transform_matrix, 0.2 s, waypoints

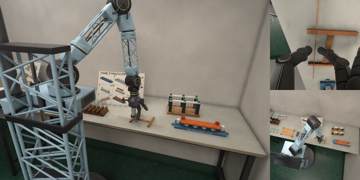R 361 -332 41, -1 -14 -99, 99 -11 0, 14, tips 0 -20 176, 30 122 159, 0 17 178, -30 125 157. Base. Camera -631 -599 653, 90 26 -36, 29 -96 2
matrix: 0.110 0.994 -0.012 0.361 0.984 -0.110 -0.137 -0.332 -0.138 0.004 -0.990 0.041; gripper: 0.014; thumb: 0.000 -0.020 0.176; index: 0.030 0.122 0.159; middle: 0.000 0.017 0.178; ring: -0.030 0.125 0.157
base: 0.000 0.000 0.000

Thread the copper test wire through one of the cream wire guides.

matrix: 0.115 0.993 -0.009 0.362 0.983 -0.115 -0.143 -0.332 -0.143 0.008 -0.990 0.028; gripper: 0.005; thumb: 0.000 -0.016 0.176; index: 0.030 0.125 0.157; middle: 0.000 0.012 0.178
